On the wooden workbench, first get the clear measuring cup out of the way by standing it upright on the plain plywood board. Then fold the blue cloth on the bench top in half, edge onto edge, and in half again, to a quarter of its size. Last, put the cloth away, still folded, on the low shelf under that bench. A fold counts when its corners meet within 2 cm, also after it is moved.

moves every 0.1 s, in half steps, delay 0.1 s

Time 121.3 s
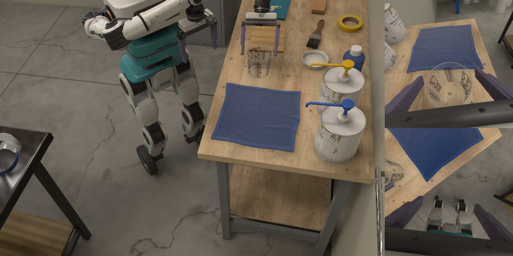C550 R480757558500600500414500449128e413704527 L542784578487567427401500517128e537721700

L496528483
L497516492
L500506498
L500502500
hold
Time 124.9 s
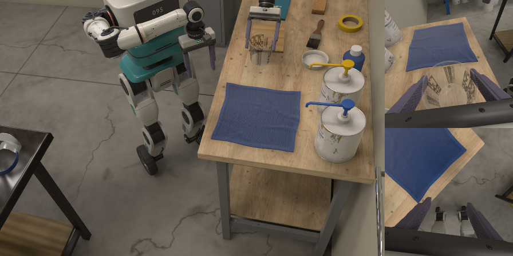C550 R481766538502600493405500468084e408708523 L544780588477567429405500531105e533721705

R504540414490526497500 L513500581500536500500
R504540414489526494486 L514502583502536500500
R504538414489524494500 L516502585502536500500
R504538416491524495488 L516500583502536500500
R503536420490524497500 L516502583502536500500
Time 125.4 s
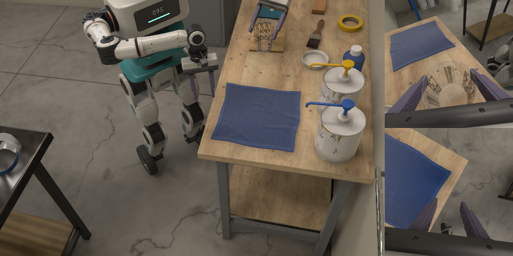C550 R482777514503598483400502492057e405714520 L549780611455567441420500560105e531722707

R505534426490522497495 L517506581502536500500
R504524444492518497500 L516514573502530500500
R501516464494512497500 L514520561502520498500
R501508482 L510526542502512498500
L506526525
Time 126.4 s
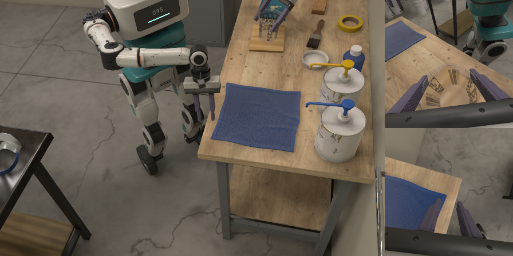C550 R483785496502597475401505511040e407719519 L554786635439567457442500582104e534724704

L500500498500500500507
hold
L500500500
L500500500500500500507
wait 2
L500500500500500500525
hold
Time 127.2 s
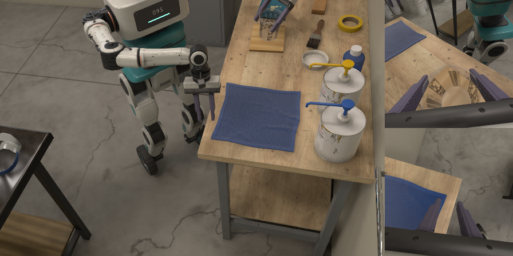C550 R483785496502597475401505511040e407719519 L554786635439567457442500582103e534724704

hold
hold
hold
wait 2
L500498500
L502492502
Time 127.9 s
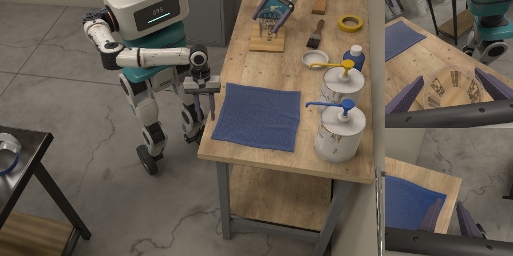C550 R483785496502597475401505511040e407719519 L554786635439567457442500582128e534724704

L502478502
L502460500500498498500
L501442496502498498500
L489442478505494497489
L472460454509488493500
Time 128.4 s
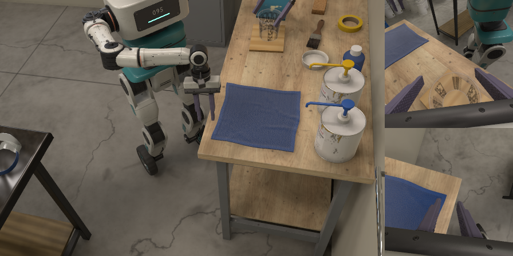C550 R483785496502597475401505511040e407719519 L554776634441568457441500581128e533723706

L457480431514482490476
L446494413516478488500
L441502405516478486463
L439504402516476486500
L439506404516476486487
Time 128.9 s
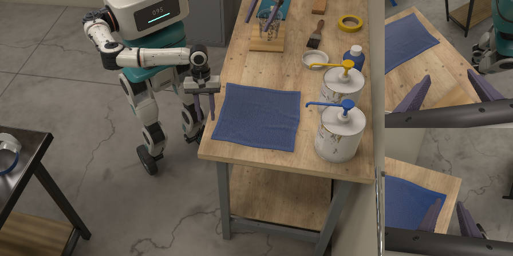C550 R483785496502597475401505511040e407719519 L540773613457580459427497568091e531721706

L439510404516476486500
L443522407516476486490
L444536413516478488500
R502506498 L445546417514478488490
R504514499 L449554420512478488500e554582364
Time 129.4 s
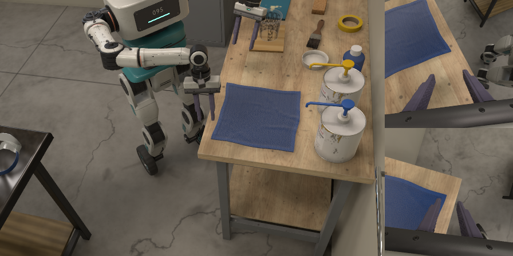C550 R483785496502597475401505511040e407719519 L524779588478591466414498551060e547730687

R508530497 L451558420514478488491e537574352
R515546494 L451558422514480488500e518564345
R519558493 L452560424514480488492e501552353
R519562493 L455562431512482490500e485546368
R517558494 L463562446509486491500
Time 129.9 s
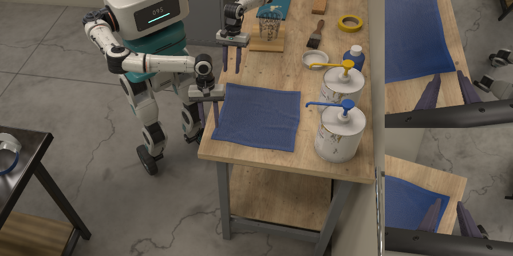C550 R487797495502597475401505511040e410724520 L511795567495597476406503533042e555750646

R513552496 L476560468505492495500
R508538497 L488550486502496498500
R506522499 L495532495500498500500
R502510498 L498516500498500500497
L500506500498500500497
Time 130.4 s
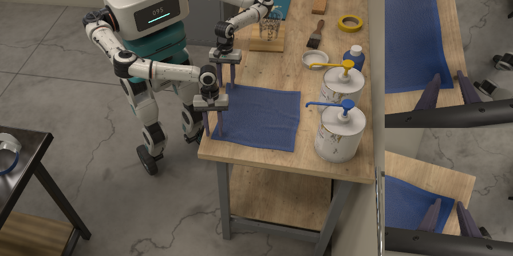C550 R490808494502597475401505511040e414731521 L506808560500598479404506528042e551758632

L502500500500500500497
R500500500 L500500500500500500497
L500500500500500500497
hold
hold
R500504500 L500502500
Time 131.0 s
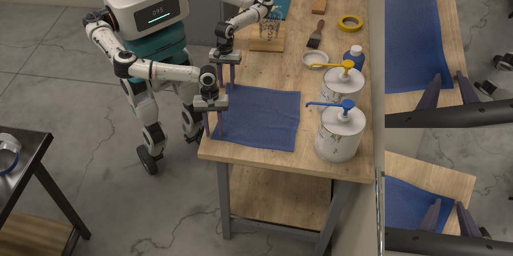C550 R489808494502597475401505511040e414731521 L506808560500598479404506527039e551758632

R498510500 L500508500
R498514500 L498512500
R500516498 L498514500
R500514498 L498514500
R498512498
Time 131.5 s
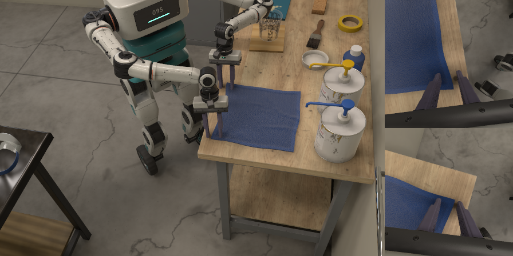C550 R489809494503597475401506511040e414732521 L506809560500598478404506527039e551759633

R498510498 L498512500
L498510500
R500508498500500500487 L500510500500500500488
R502508498 L500508498
R507508497500500502475 L505508497502500500476
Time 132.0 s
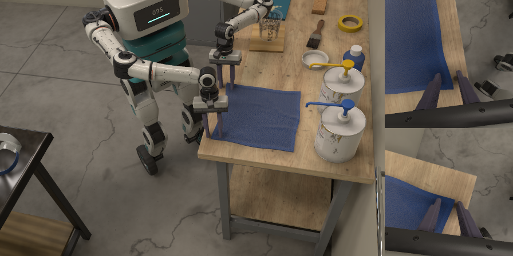C550 R489809494503597475401506511040e414732521 L506809560500598478404506527039e551759633

R510508497 L511508495
R514508498500500500460 L510508497502500502492
R512508500 L514508498500500502493
R510510497 L512508498500500500495
R512510498 L514508498
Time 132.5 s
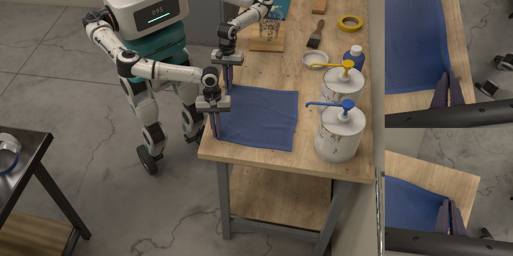C550 R492809493503597475401506511005e418733523 L508809559500598478404506528006e551758634

L510508497
R504508499 L506508499
hold
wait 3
R498502500 L500502502
R492492501 L493492505
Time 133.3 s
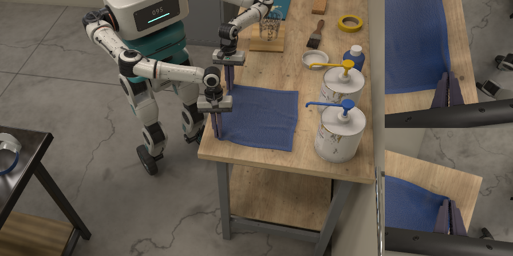C550 R493809493503597475401506511005e419733524 L509809559500598478404506528004e552758634

R479476503502500500500 L481476507502500502500
R469462506502502498500 L468462512
R458454510501504496500 L458454514502500502500
R450452511501508496500 L453452516
R448450513501510494500 L450450513501500504500
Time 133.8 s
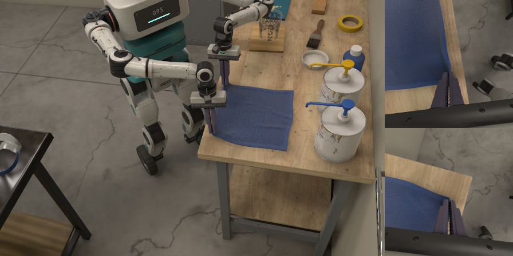C550 R485800495505597475401508513005e406726518 L502800562498598479404504527004e551756628

R447450515503510494500 L447450515e497468463
R445450514503510494500 L449452515501500504500e497450463
R446450512501510494500 L449452515e497440463
R450454513501510494500 L449454515503500505500e492450460
R454458512501510494500 L454458514e491456464
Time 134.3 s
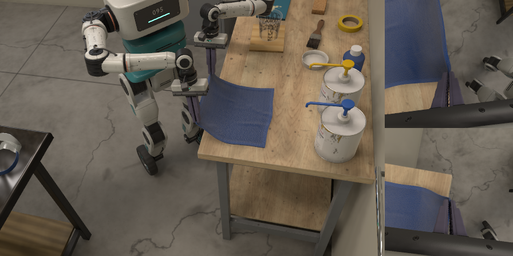C550 R471787499509597476403514522005e388718514 L488787566496598479404502527004e549743618

R464466509501508496500 L466468509e495460477
R477478505500506498500 L479480507e498472488
R490490503 L490490503e499484494
Le500498498
L500500500500500502500
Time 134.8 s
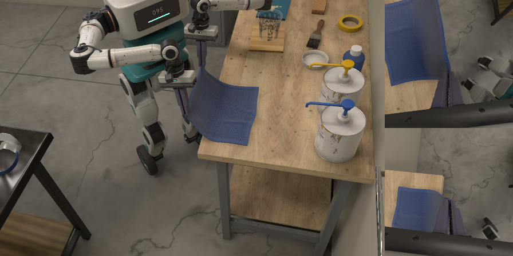C550 R464780501511596476405517527005e382716513 L481780568495598480404500527004e548737614

hold
hold
hold
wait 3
R515498492501500496500 L515500494
R533498484499500492500 L534498487
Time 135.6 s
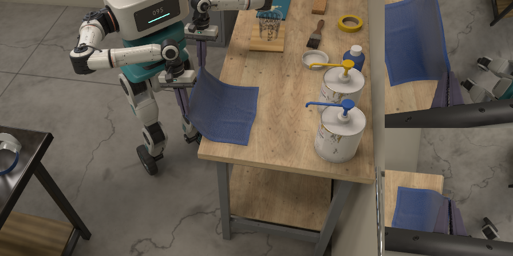C550 R464780501510596476405517527005e382716513 L481780567494598480404500527004e548737614

R558498476496500485500 L562496477
R577498469495500481500 L583498470
R588500464495500477500 L592502465
R590508464495500477500 L592510465
R583526468495500479500 L585528472
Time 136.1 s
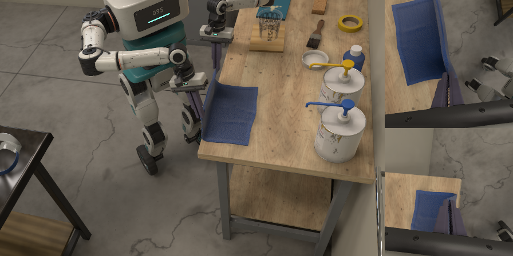C550 R481780494523594474408530526004e390719514 L499780561494598481404499527004e553739624

R576544475495500481500 L578546477
R570558478496500483500 L570560480
R566564479496500485500 L565566481
R561564481496500487500 L561566483e503518525
R555560484495500489500 L557560484e501514518
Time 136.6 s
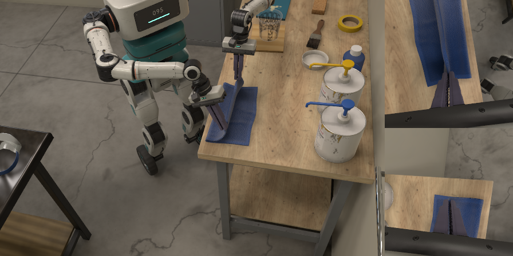C550 R502792487537588471414544525004e402729516 L519793554494598481404499527004e555745633

R546550486497500492500 L548552489e500512512
R538540487 L538542491500500500500
R525526492 L525528494
R515516496 L515516496
R507506497
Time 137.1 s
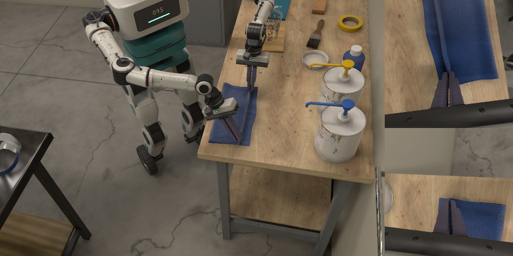C550 R514805484542586470416549524004e413738521 L532806550493598480404499527004e555748636

R502502498 L500502498
hold
L500500500
R500500500498500500513 L500500500500500500513
hold
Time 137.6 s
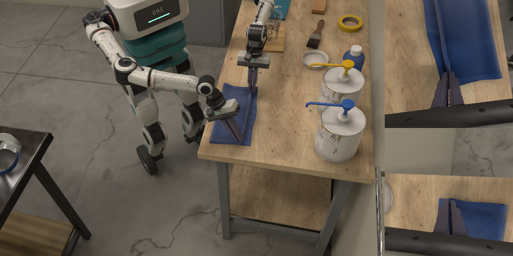C550 R514806484542586470416549524004e413738521 L532806550494598480404499527004e555748636

R500500498
R500500498500500498500
hold
hold
hold
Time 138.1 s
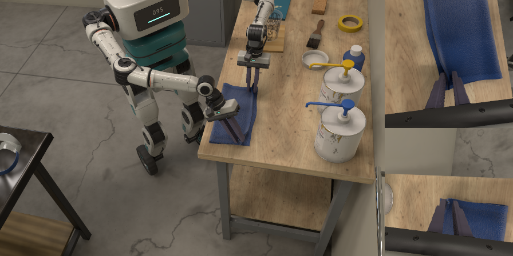C550 R514806483543585470417550524017e413738521 L532806550494598480404500527017e555748636

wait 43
R500500500500500500506 L500500500500500500507
R504500501 L504498501
R508498499500500500513 L508496499500500500513
R510490499 L514490498
R508482501 L517480496
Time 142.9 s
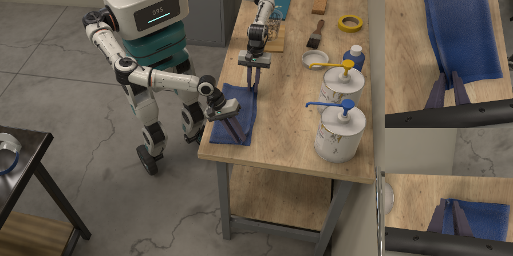C550 R515805483543585470417550524029e414739521 L533806550494598480404499527028e555748636

R490464511 L510462497
R473450522 L502448500
R460452541496494501500 L493452503500494500500
R459468559491486505500 L489468505500484502500
R474484567487474508500 L491488505499470504503
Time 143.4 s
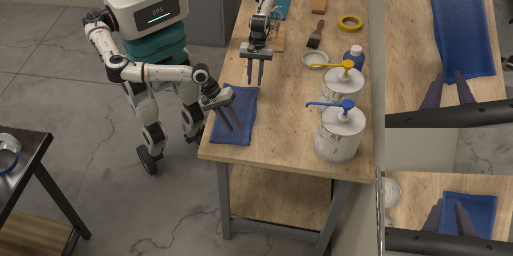C550 R509794492543585469415550518030e405731517 L534794550494598480402499522030e555744635

R492496572480462509503 L497498506499458504504
R500502573476456511500 L501502506501452506500
R502502573474454510504 L501502506501450506506
R504502573474454510500 L501502504499450506500
R504502573474456510500e515476508 L501502506499450506500
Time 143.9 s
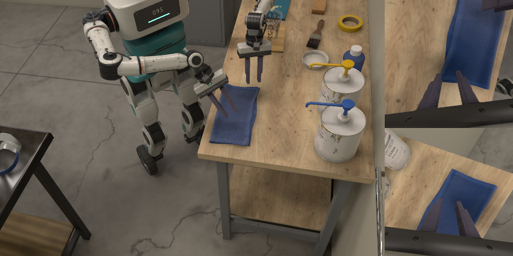C550 R508794510548582468412542476034e403727516 L534794551498598478402495482036e555744636

R503502575474456510500 L503504507499450504500
R503500575474454510500 L501504506499450504504
R504502573474454512500 L501502506501450506500e502496502
R504502573474456512504 L501502506501450506500
R504502573474456510500 L503502507499448506500
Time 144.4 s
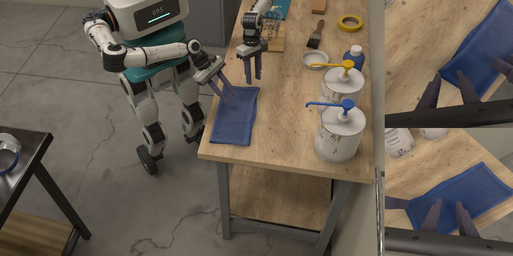C550 R509794531553579469429521433034e407721519 L534795553504598479422490439040e555745637

R503502575476454511505 L501502508499448506503
R501504575476454511500 L501502508499450506500
R502502573474456510506 L501504506499450506500
R502506571474458510500 L501506506499452504500
R503512565477462509500 L501512506501456504500
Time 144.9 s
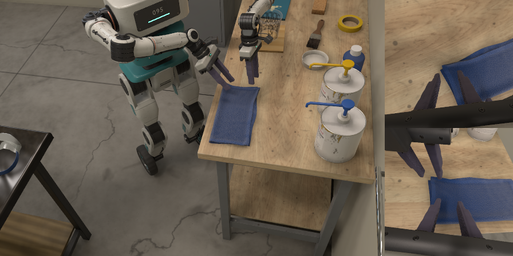C550 R510795553558578474467493406040e417715526 L535796555510598482464486408043e555746636

R501528549485472506500 L501528506501468504500
R502540527492482503500 L501540504500482502503
R500538512 L500538502500492500500
R499526504 L500524500
R500512500 L500512500
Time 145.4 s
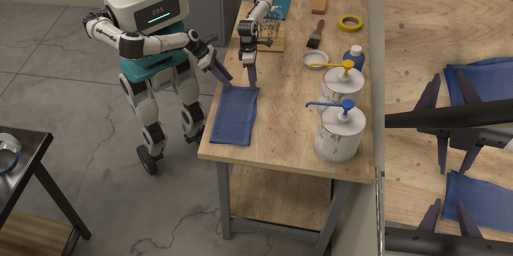C550 R510803560559577476482484403040e423718529 L535804556511598484481486403043e554750636

L500504500500500500503
R500500500500500502500
hold
hold
hold
R500496500 L502496498
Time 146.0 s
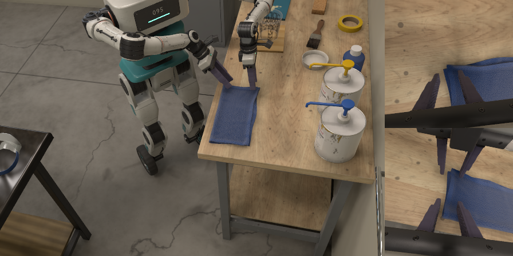C550 R510804560558578476482484403040e423718529 L535805556511598484481486403046e554750636

R502492502 L504492499498502500500
R502492502 L508494499498504500500
R502496502502500500500 L510498499500506500500
R502502502 L508504499500506500500
R500506502 L504506501500504500500
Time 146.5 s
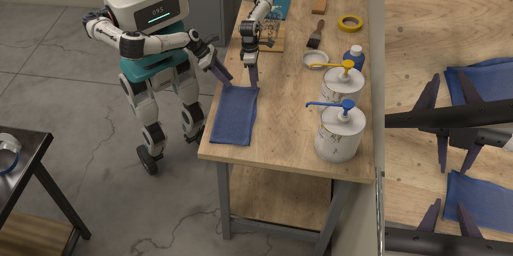C550 R510803561558578477482485403040e423718529 L537804556510598483477486404046e555749638

R500506502 L502506500
hold
hold
hold
R500504500 L500504502
R502512500 L498514502
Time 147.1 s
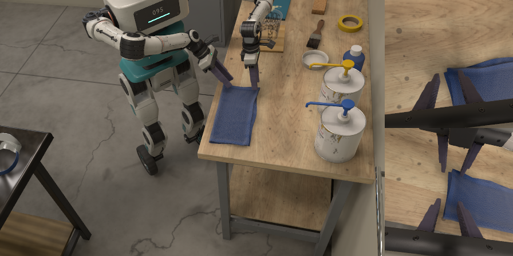C550 R510803561558578477482485403040e423718529 L537805556510598483476486404046e555750638

R502520500 L498522502
R502522498 L498522502
R500518498 L498522502
R500512500 L498522502
R498508502 L498524502
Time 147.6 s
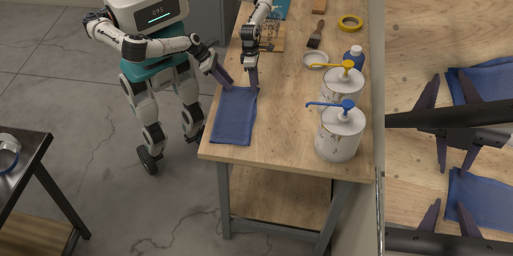C550 R511808561559578477482485403040e424721529 L537809556510598483476486404046e554751638

L498520502
L500516500
L500514500
R498510500500500502488 L500510500498500502485
R498510498 L501510496
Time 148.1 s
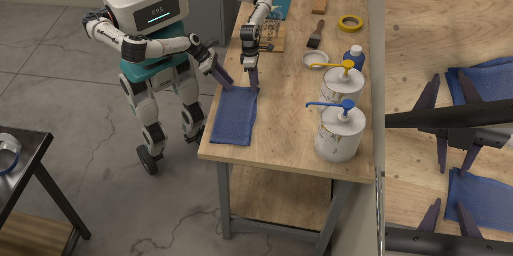C550 R511808561559577477482485403040e424722529 L537809556511598484476486404046e554751638

R497508493500500502476 L499508492498500502471
R495508489 L498508486
R496508483499500504460 L497508481498500500460
R497506479 L497506481498500500490
R496508487 L500508488500500500495
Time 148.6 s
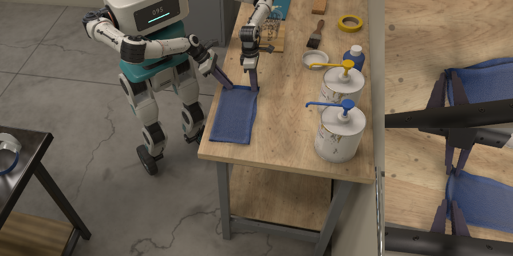C550 R510808559559577477482485403005e423721528 L536809554510598483476485404006e554752636

R496508487 L500508488
R496508487 L499508490
R497508492
hold
L502508500
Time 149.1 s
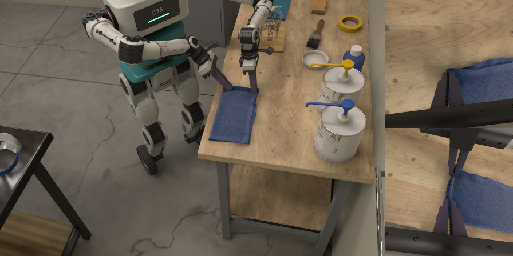C550 R510808557559577477482485403005e421721527 L535809551510598482476485404004e553752634

hold
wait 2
R497496492 L501496496
R494480483 L500482488
R492458471502502502500 L498458471
R488438458504502501500 L494440459498498498500
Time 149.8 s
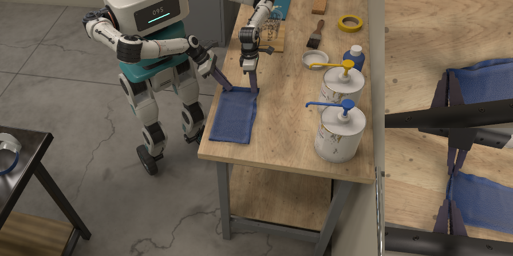C550 R509803553558578477481485403005e418717526 L535805548510598483476486404004e553751630

R484430443 L490432446496498497500
R484428431504500499500 L487434437494498497500
R484428429504502499500 L487434434494500497500
R482430427504502499500 L486436431494500499500
R481438422504502499500 L484444429494498499500
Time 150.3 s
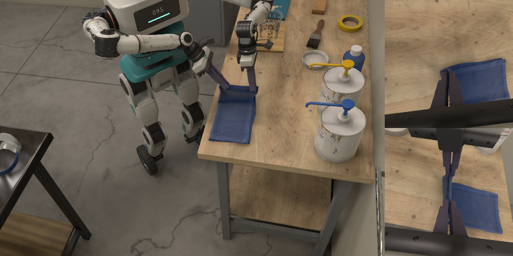C550 R505785538559578479480489403005e404707521 L532788533511597480476483404004e549745617

R481450419506502499500 L483456423492498497500
R481476419506502499500 L484480417490500497500e464478442
R479506418505502497500 L482508417490500497500e463486448
R481534424505502497500 L483532423490500497500e464504456
R482550431506502499500 L486550429490500497500
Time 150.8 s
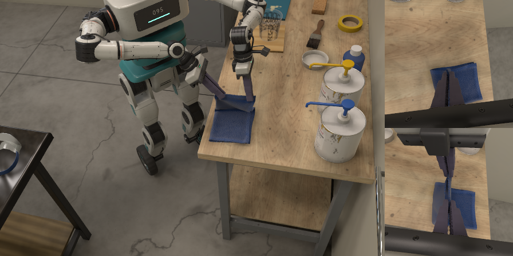C550 R500780513561577483479495402005e386709516 L526783510513596474477477405004e536739597

R485560435504504499500 L487562436492498497500
R484566439504502499500 L488564440492498497500
R484564441504502499500 L488562442492500499500
R486558445502502498500 L489558448492500499500
R486550454502502498500 L492550456
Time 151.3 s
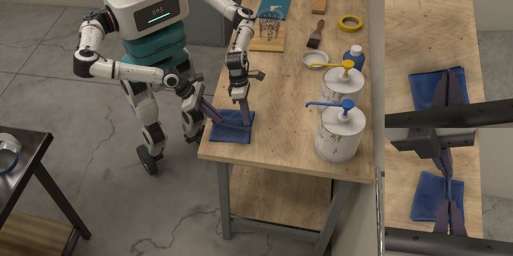C550 R496796497562577485477499403005e382721512 L522799494514594469477473407004e525745588

R489540464 L493540465
R493528477 L495528475
R496518487 L500516486
R497508493 L501508494
R498504500
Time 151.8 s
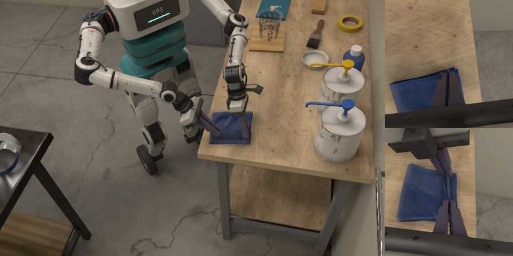C550 R494802491562577485476500403005e382726512 L520805488514594468477472407004e519747584

hold
hold
R501488510 L505488509
R503474521 L505472521
R503456535e501466504 L507454537
R506442545e499452508 L509442548
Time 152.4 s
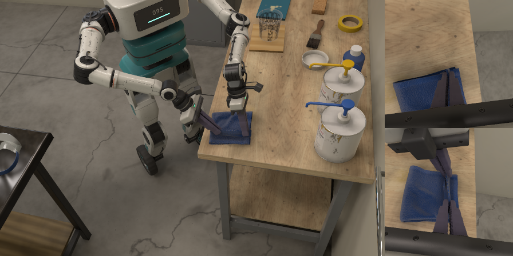C550 R494799492562577485476500403005e381725512 L521803490515594468477472407004e521746586

R506436555e503452508 L510434558e555478538
R507436564 L509432566e554474544
R508436568 L510434570
R508440568 L510442568
R508454556 L508456556
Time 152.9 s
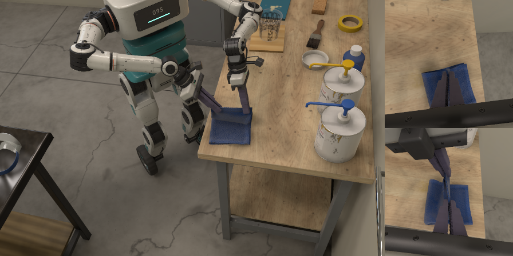C550 R496782508562577485476500403005e382712514 L523786506515593467477471407004e536742597

R505474537 L506474539
R501496508 L503494510
R497514479 L499512482
R492536454 L496532457
R492552442 L494548443
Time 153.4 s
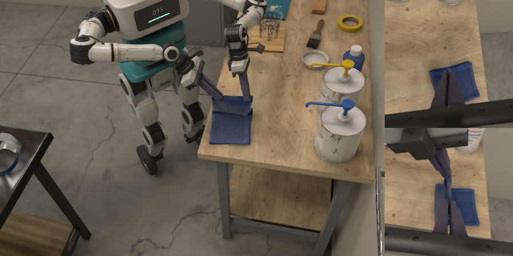C550 R498777514562577485476500403005e383708515 L524781512514594468477472407004e539740600

R493560436 L495558437
R491562434 L495560437
R491562436 L495558439
R490560440 L494556443
R491550448 L497548451
